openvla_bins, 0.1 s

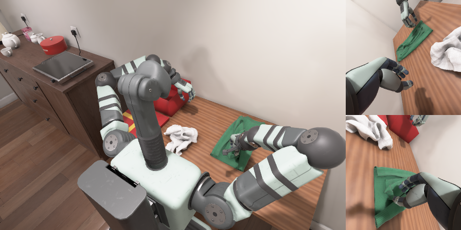R 268 154 966, 11 73 68, -7 -67 74, 23, tips 13 22 105, 18 57 106, 4 57 105, -10 57 102. L 69 -79 1131, 15 66 73, -93 -17 34, 18, tips 13 -24 105, 18 -54 106, 3 -55 106, -11 -54 102. Base. Camera 863, -11 -73 -67

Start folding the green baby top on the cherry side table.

129 130 125 127 119 120 72 128 128 128 128 128 128 128 128 128 128 128 128 128 128 128 128 128 128 56 128 128 128 128 128 128 128 128 128 128 128 128 128 128 128
